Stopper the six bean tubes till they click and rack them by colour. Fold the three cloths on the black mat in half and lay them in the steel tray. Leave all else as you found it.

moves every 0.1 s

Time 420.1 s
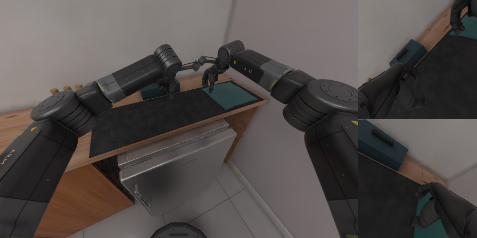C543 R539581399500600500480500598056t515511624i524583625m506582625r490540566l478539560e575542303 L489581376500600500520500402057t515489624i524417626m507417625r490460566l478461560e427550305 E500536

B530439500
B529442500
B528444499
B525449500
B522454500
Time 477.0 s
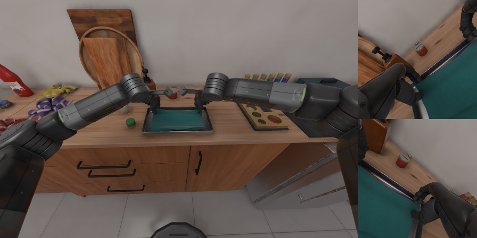C543 R524593369500599511497489599023t515528624i524566625m506565625r490540566l479539560e594541299 L471593367501599511494511401023t515472624i524434625m506434626r490460566l479460559e403565297 E500536

hold
R500498500 L500497499
R500498500
hold
R500498499
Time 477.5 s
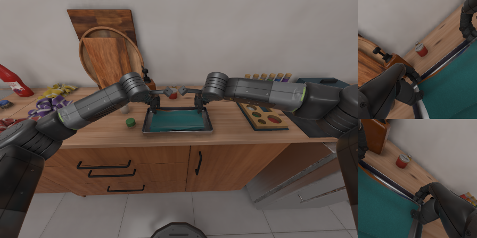C543 R524592369500599511497489599023t515528624i524566625m506565625r490540566l479539560e594541299 L471592367501599511494511401023t515472624i524434625m506434626r490460566l479460559e403565297 E500536

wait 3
R500497499 L500497499
R500494499499500500500 L500494499
R500491499 L500491499499500501500
R500489499499500500500 L500489499
R500488499499500500500 L500487499499500500500
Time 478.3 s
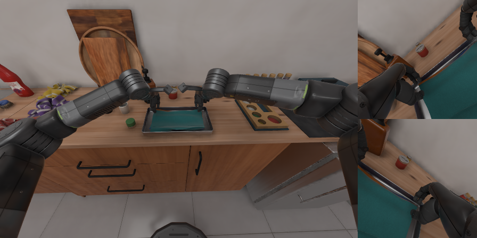C543 R524590369500600510497490599023t515528624i524566625m506565625r490540566l479539560e594540299 L471590367500600510494510401023t515472624i524434625m506434626r490460566l479460559e404563297 E500536

R500486499 L500486499499500500500
R500486499499500500500 L500486499499500500500e503490503
R500486499499500500500 L501486499499500500500
R500487498 L500487499499500500500
R500486498499500500500 L500487498499500500500
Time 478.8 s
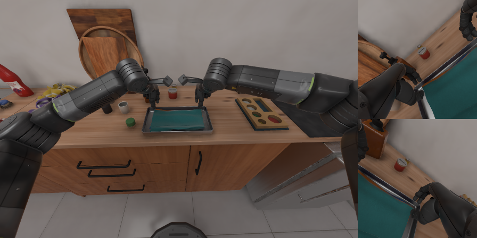C543 R524583369500600508497492600023t515528624i524566625m506565625r490540566l479539560e593537299 L471583367500600508494508401023t515472624i524434625m506434626r490460566l479460559e405559298 E500536

R500486498 L500486498499500500500
R500486498499500500500 L500486498499500500500
R500487497 L500486498
R500487497499500500500 L500487497499500500500
R500488498 L500488497
